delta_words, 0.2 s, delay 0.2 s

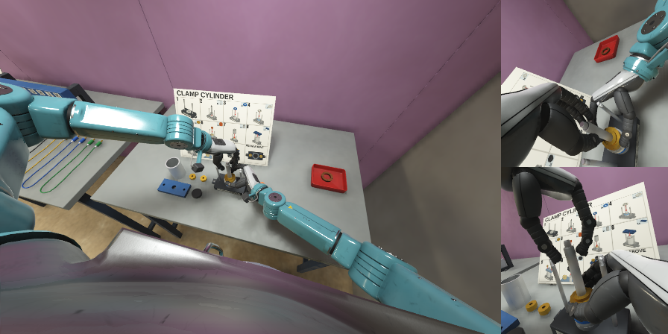R -81 558 352, -84 50 23, 15 -19 97, 33, tips 17 23 125, 21 67 125, 4 75 126. L -82 482 355, -1 100 0, -83 -1 -55, 23, tips 15 -27 124, 24 -65 126, 7 -66 125. Base. Head 14 54. Camera 634, 0 81 58, 100 0 0

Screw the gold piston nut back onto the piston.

R right 0 close 15t500506499i500501500m501494499 L away 1 cw 27 close 1t500500500i500500500m500500500
